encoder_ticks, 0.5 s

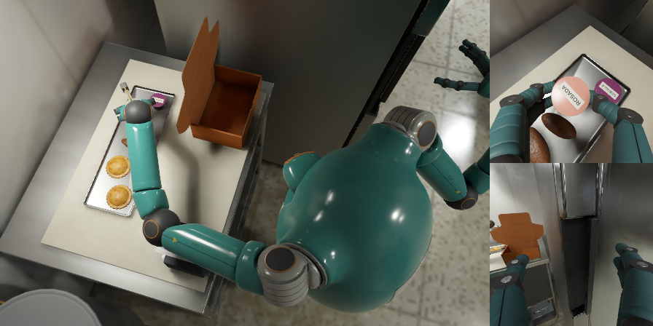R joints -34 10 116 124 -43 88 -127, 8 -503 288, 100 0 -7, 0 -100 0, 126, tips 0 -75 146, 12 74 147, -12 74 147. L joints 74 32 -40 70 50 -69 108, 698 87 89, 57 -25 -79, -42 -91 -1, 41, tips 0 29 145, 12 -29 147, -12 -29 146. Torso joints 478. Base. Camera 28 383 1186, 24 -31 -92, -78 -63 1
1667,2162,3367,3459,1559,3052,602,126,0,-75,146,12,74,147,-12,74,147,2887,2412,1589,2845,2622,1265,3272,41,0,29,145,12,-29,147,-12,-29,146,478,0,0,2048

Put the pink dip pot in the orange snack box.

1667,2162,3367,3460,1558,3052,602,126,0,-75,146,12,74,147,-12,74,147,2745,2594,1653,3226,2707,1185,3285,26,0,21,144,12,-23,145,-12,-23,145,478,0,0,2048
